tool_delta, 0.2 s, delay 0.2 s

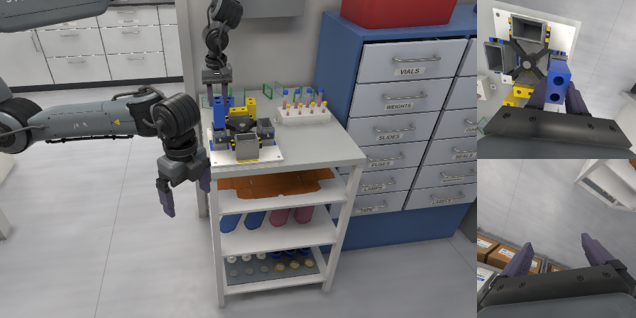R -118 503 543, 0 100 0, 67 0 74, 94. L -74 493 1003, -1 100 0, -99 -1 -15, 36. Base. Camera 679, -1 59 81, 100 1 0

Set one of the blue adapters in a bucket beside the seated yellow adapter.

R500500500 L500500512499499500464 B500500500
